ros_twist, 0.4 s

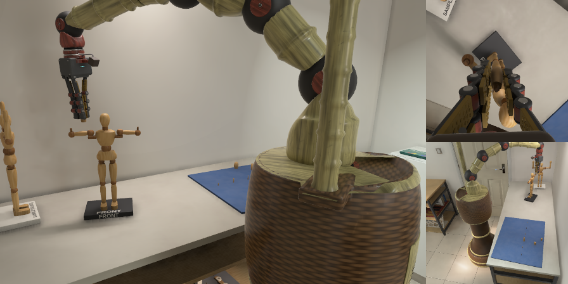R 795 114 1170, -4 -6 -100, 18 -98 5, 16. Base. Camera -144 776 1341, 52 -82 -24, -84 -54 3

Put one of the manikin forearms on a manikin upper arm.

twist: {linear: {x: 0.005, y: 0.099, z: 0.024}, angular: {x: 0.00, y: 0.01, z: 0.21}}
gripper: {position: 0.000}
cmd_vel: {linear: {x: 0.000, y: 0.000}, angular: {z: 0.000}}
